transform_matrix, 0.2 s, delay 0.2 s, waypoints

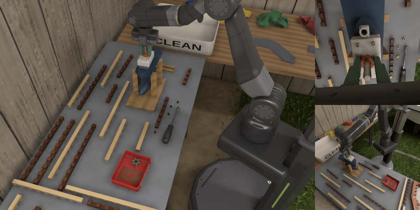R 633 59 263, 0 0 -100, -91 -41 0, 25. Base. Camera -104 866 1115, 43 -52 -74, -77 -64 0
matrix: 0.406 -0.914 0.000 0.633 -0.914 -0.406 -0.004 0.059 0.003 0.001 -1.000 0.263; gripper: 0.025
base: 0.000 0.000 0.000

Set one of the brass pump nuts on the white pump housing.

matrix: 0.406 -0.914 -0.005 0.633 -0.914 -0.406 0.001 0.059 -0.003 0.004 -1.000 0.283; gripper: 0.038
base: 0.000 0.001 0.000
